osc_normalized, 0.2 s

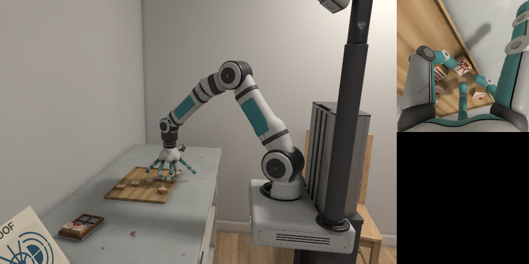R 524 -272 33, 0 0 -100, -11 99 0, 46, tips 0 -31 132, 113 -37 129, 18 25 133, -18 25 132, -113 -37 129. Base. Camera 222 977 566, 13 -96 -24, -99 -14 1

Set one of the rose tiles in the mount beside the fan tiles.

[-0.001, -0.003, -0.052, 0.000, 0.000, 0.000, 0.41, 0.000, 0.000, 0.000, 0.000, 0.000, 0.000, 0.000, 0.000, 0.000, 0.000, 0.000, 0.000, 0.000, 0.000, 0.000, 0.000, 0.000, 0.000]
